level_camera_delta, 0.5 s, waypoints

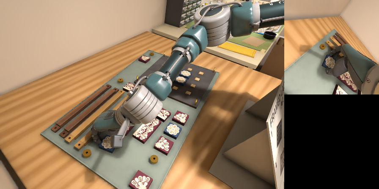R -90 496 328, 0 100 0, -93 0 37, 46, tips 15 16 125, 24 77 126, 7 77 125, -10 40 66, -21 39 60. Base. Camera 522, 2 66 75, 100 -3 0

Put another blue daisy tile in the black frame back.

R500500500500500500483t501513498i499493499m500493498r500500495l501500496 B500500500
